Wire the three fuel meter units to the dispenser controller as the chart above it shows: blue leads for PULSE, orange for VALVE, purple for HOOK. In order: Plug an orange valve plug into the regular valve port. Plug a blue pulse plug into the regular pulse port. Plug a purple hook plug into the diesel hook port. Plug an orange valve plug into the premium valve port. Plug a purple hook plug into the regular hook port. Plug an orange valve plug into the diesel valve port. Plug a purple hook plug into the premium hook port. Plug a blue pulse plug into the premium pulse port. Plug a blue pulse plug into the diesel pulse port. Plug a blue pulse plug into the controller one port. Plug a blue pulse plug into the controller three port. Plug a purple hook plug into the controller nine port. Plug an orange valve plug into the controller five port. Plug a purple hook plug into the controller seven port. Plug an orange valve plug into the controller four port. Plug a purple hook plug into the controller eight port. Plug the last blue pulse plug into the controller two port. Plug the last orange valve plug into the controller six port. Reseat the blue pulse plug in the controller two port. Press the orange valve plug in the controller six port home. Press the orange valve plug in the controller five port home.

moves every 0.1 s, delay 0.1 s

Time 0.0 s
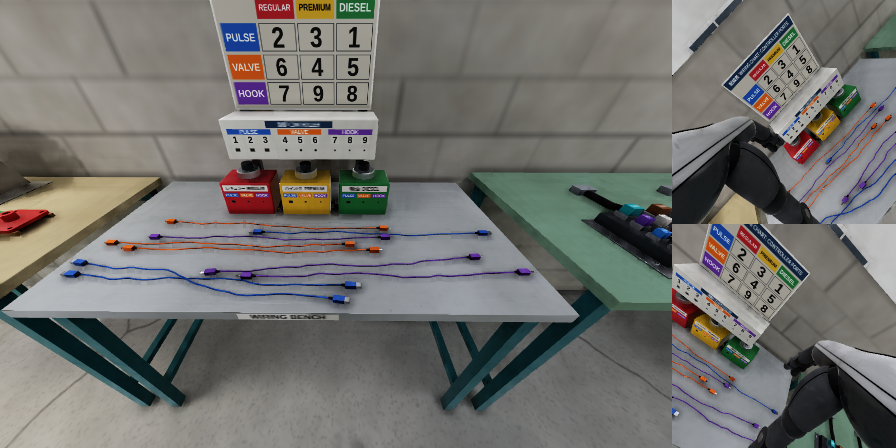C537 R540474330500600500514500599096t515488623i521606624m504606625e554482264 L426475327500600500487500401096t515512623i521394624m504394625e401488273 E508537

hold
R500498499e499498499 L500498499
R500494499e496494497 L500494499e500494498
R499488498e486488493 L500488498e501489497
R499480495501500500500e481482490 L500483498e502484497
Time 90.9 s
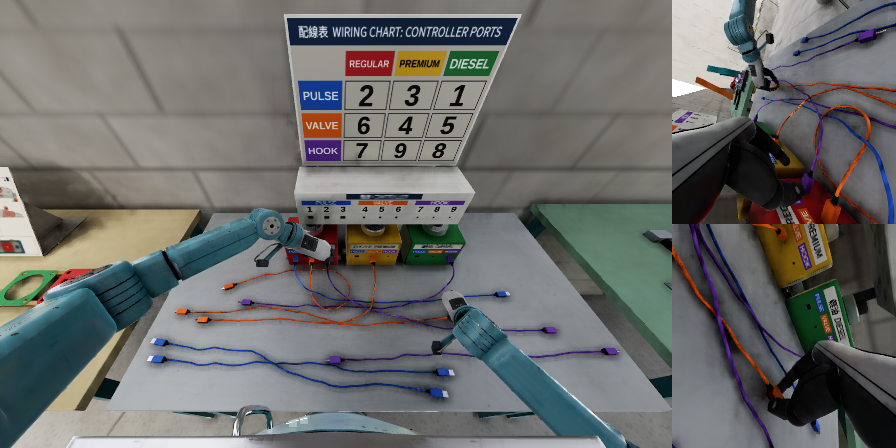C546 R582657315543590501493502600002t515535624i516560625m507544568e603600229 L484638350508591540402500520016t516475625i515431626m507456574e405580288 E500546

R491473507494481499500t502513496i502488496m500500497e523482518 L462497485500481500500
R487476510495481499500t502515495i503486495m500500497e518484521 L462497486500481500500
R485479513496481499500t502518494i503483494 L461498486500481500500
R483481514497480499500t502516494i502485494m500501498 L461498486500480500500
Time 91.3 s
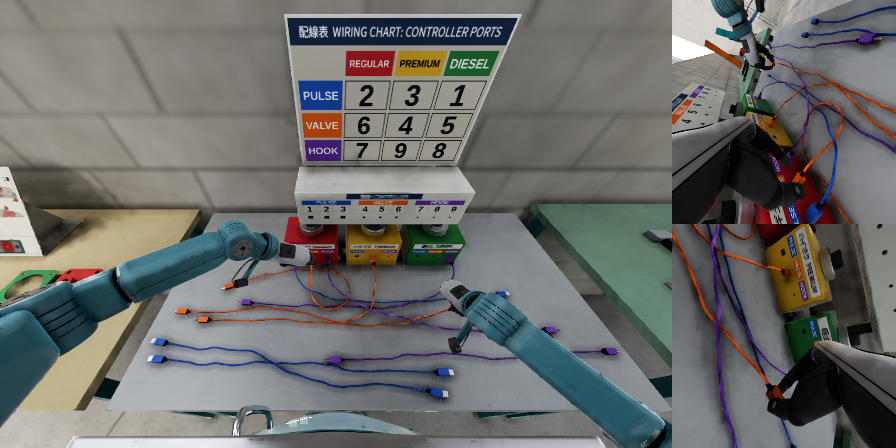C546 R578646318544590506467510594001t515536624i516560625m507544564e610594237 L468636344497591541400500493016t516475625i515431626m507456574e390579277 E500546

R482484514498480499500t501511496i501489496 L461498486500480500500
R482487515499481500500 L461498486500480500500
R481491515500481501500i502489497 L461498486500481500500
R481494515501480501500 L461497486500481500500
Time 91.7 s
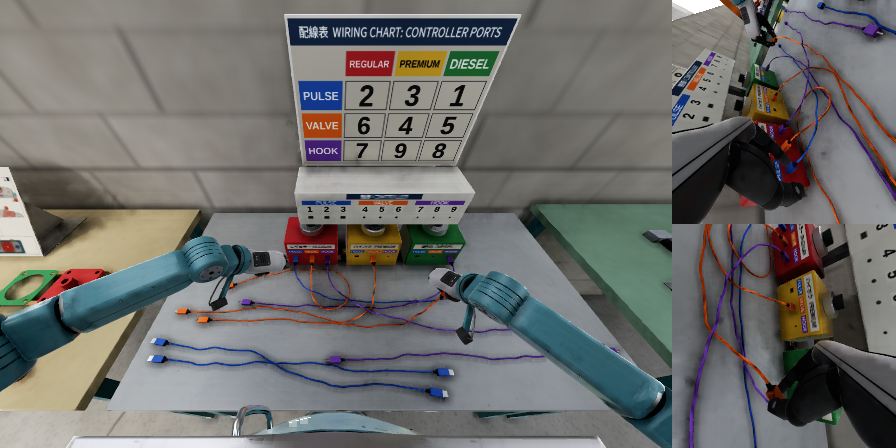C546 R570639325542590516442513580002t515536624i516560625m507545563e612591245 L451635337485591539407500464016t516475625i515431626m507456574e380578264 E500546

R482496515502480502500 L460497487500480500500
R483498515502480503500i501488496 L460498487500480500500
R483500515502481503500t502514495i502485494 L461498487500480500500
R483501515502481504500t502512496i502487495 L461498486500480501500
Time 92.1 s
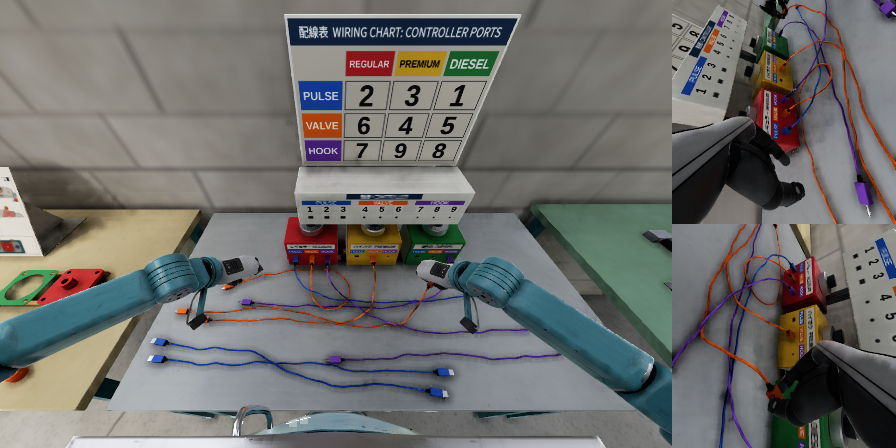C546 R561638333531590530419509558002t515536624i516560625m507545563e613588251 L431634331474591532423500436016t516475625i515431626m507456574e373574253 E500546

R483502515502481505500t502514495i503485495 L461498486500481501500
R484501515503482505500t501512496i502488496 L461498487500481500500
R483501515502485504500t501515495i502486495 L460497487500480500500
R483502515501488503500t501513496i501487496 L461497487500480500500
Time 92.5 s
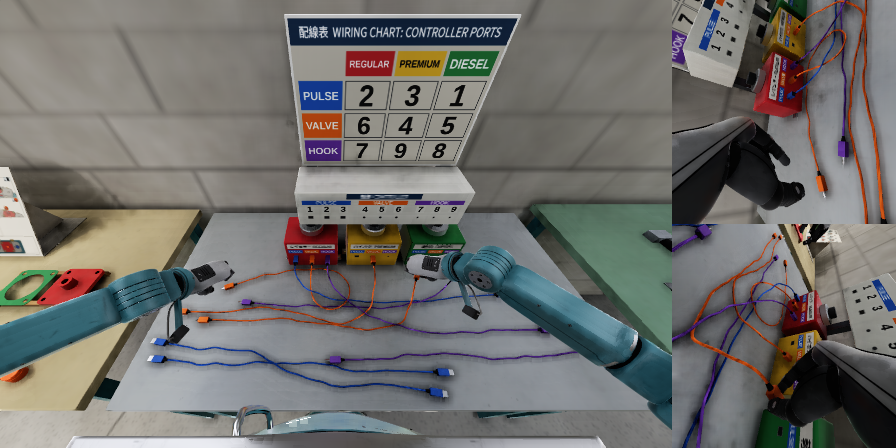C546 R554639338518590539407502537002t516536624i516560625m507545563e612586258 L416633326466591525441500419016t516475625i515431626m507456574e368566245 E500546

R488501510t501510497i501489497 L461498487500481501500
L463498488500482501500
R500500500i502489496 L470498490500486500500
L478499493500491500500
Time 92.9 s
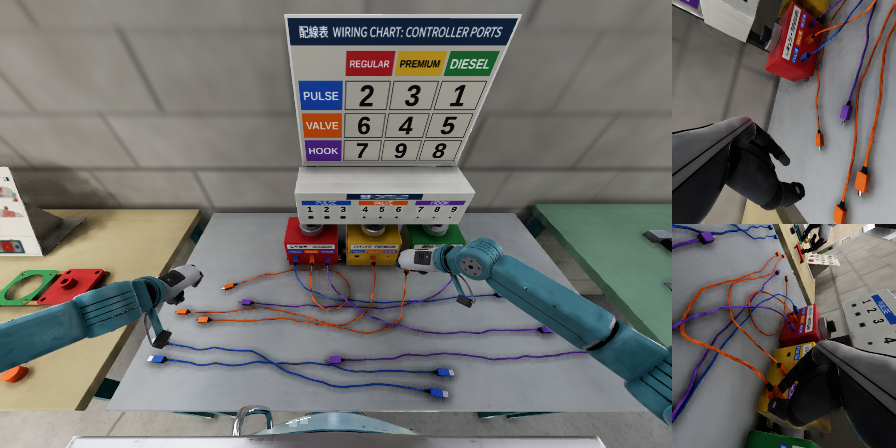C546 R550639342513591540405500530002t515536624i515561625m507545563e610587261 L399632320461591514467500406016t516475625i515431626m507456574e365558240 E500546

L488500496
L496500499500498500500
hold
hold
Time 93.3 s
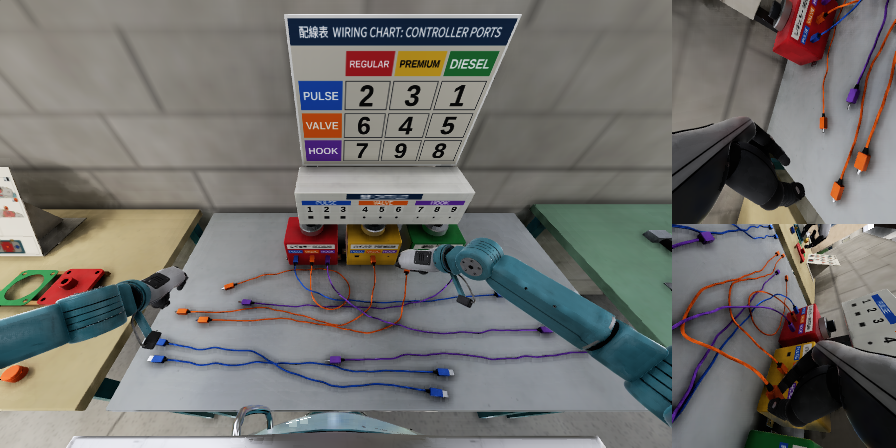C546 R550639342513591540405500530002t515535624i516560625m507545563e610587261 L396632318460591513471500404016t516475625i515431626m507456574e364556240 E500546

L500500500
B499496500
B497487500
L501499499 B494473500
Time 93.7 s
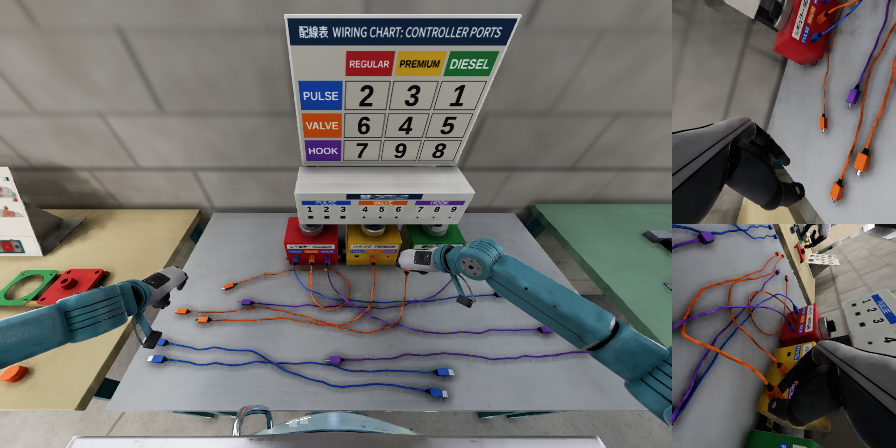C546 R551639342513591540405501530002t515536624i516560625m507545563e612587260 L396632318460591513471500404016t516475625i515431626m507456574e366556239 E500546

B491460500
B489450500
B488445500
R500500500500499500500 B487444500
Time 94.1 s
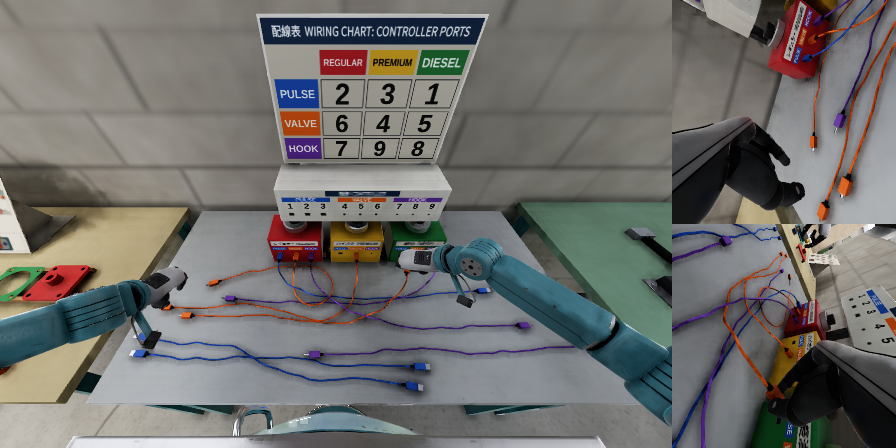C546 R550639342513591540405500530002t515535624i516560625m507545563e610587261 L395632318460591513471500404016t516475625i515431626m507456574e364555240 E500546

B488447500
B489454500
B492464500
B495477500
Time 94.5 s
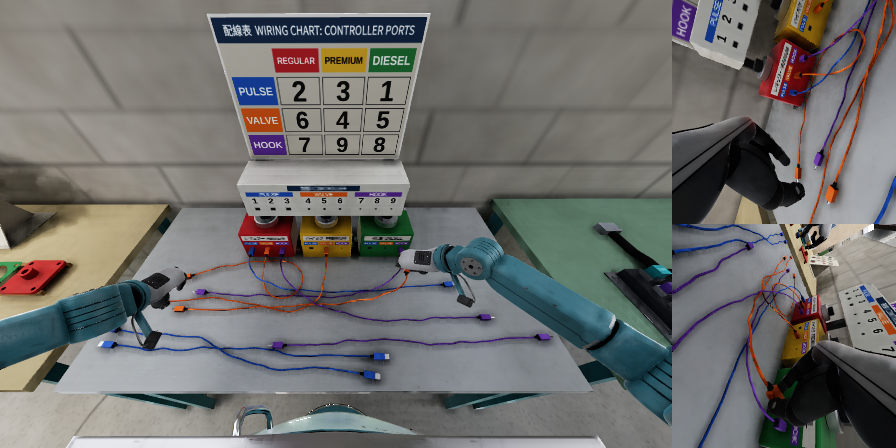C546 R550639342512591541404500529002t516535624i516560625m507545563e611587261 L395632318460591513471500404016t516475625i515431626m507456574e365556240 E500546

B498490500
hold
hold
hold
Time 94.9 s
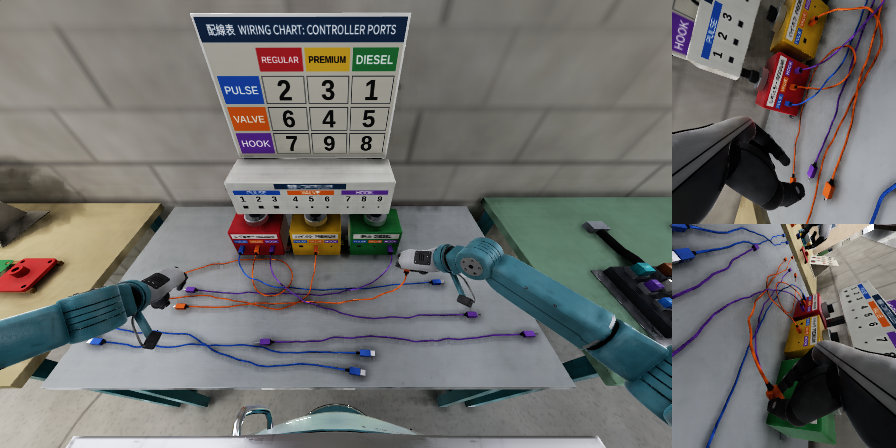C546 R550639342513591540404500529002t516535624i516560625m507545563e610587261 L396632318460591513471500404016t516475625i515431626m507456574e364556240 E500546

hold
hold
hold
hold
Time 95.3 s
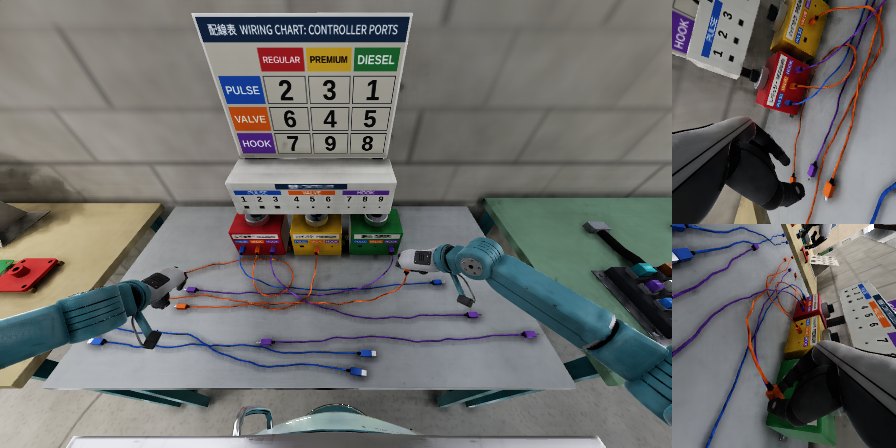C546 R550639342513591540404500529002t516535624i516560625m507545563e610587261 L395632318460591513471500404016t516475625i515431626m507456574e364555240 E500546

hold
hold
hold
hold
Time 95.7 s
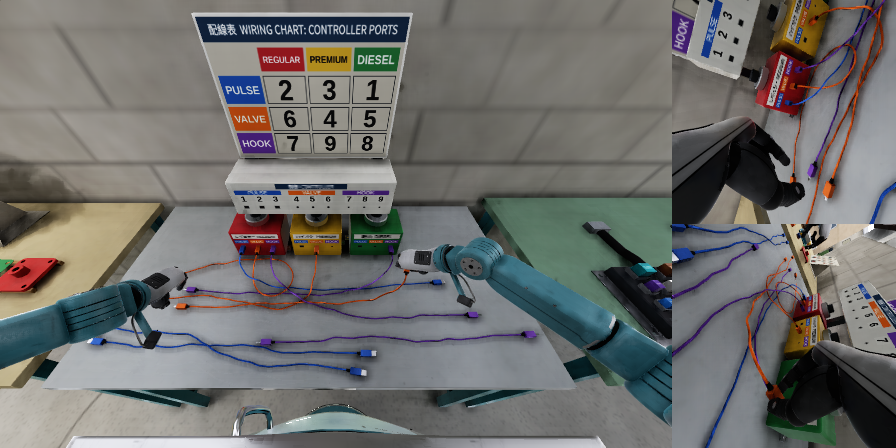C546 R550639342513591540404500529002t516535624i516560625m507545563e610587261 L396632318460591513471500404016t516475625i515431626m507456574e364555240 E500546

hold
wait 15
R490501508500498500500 L511503497500498500500
R479502517500494500500 L522507493500497500500
R468503526500490500500 L533511490500495500500
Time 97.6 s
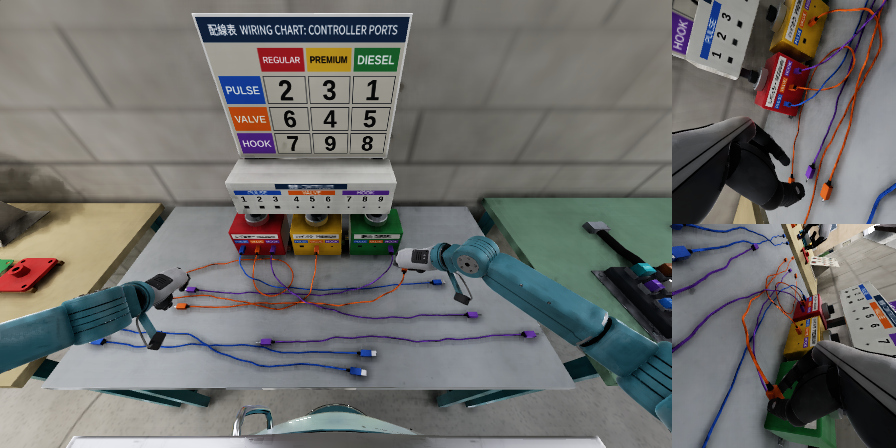C546 R544640347510591541403500524002t516535624i516560625m507545563e606588265 L402634316460591511474500404016t515475625i515431626m507456574e365560240 E500546

R464505531500486500500 L540514487500494500500
R469513533500485500500t502512496i502488496 L544515486500493500500
R478520532500486500500t502515495i502486495 L545515486500493501500
R488522525500490500500t502517494i503483494 L546514486500493501500
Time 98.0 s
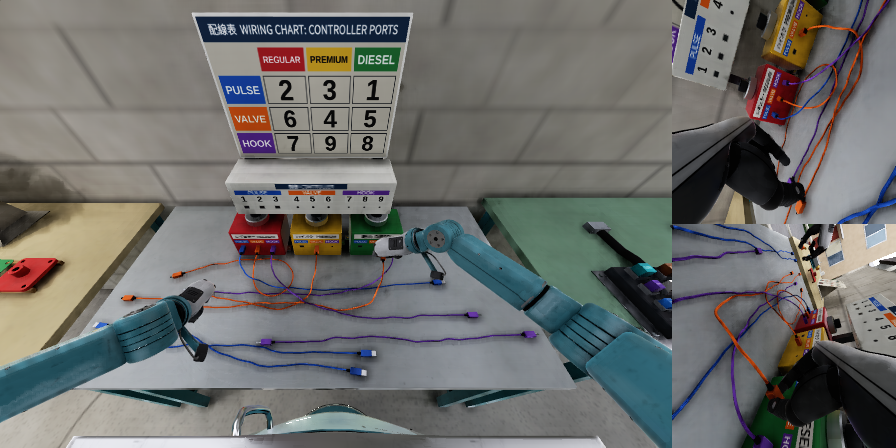C546 R533645359503591542400500505002t516536624i516560625m507545563e591589280 L418639311459591508482500402016t515475625i515431626m507456574e375581241 E500546

R496518517501495500500t502520493i503481493 L546514486500493500500
R500511508501498500500t503522491i504479491 L545515485500493500500e539540505
Rt502520492i503480492 L545515485500493500500
Rt501512496i501487496 L543514487500494500500
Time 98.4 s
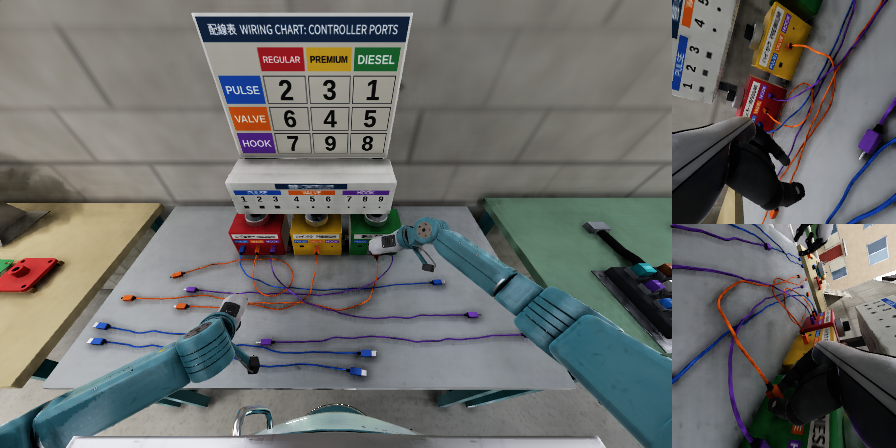C546 R532650363500591542400500500001t516536624i517560625m507545563e585589283 L439646304458591503494501400016t515475625i515431626m507456574e391599242 E500546

Rt501510497i500489496 L540513488499494500500
L531510490500495500500
L522507493500497500500
L511504496
